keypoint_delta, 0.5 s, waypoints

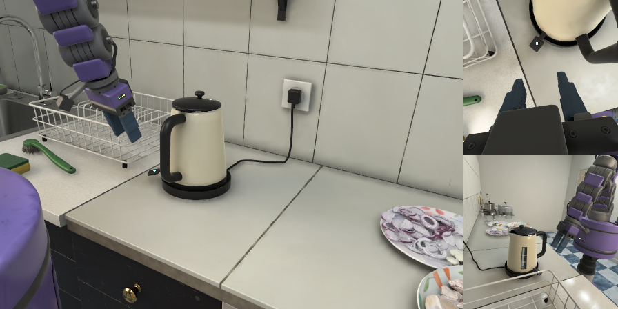R -229 294 803, 23 93 30, 78 1 -63, 47. Camera 455, 2 39 92, 100 -4 0

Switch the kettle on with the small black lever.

R479453464461503523533502463
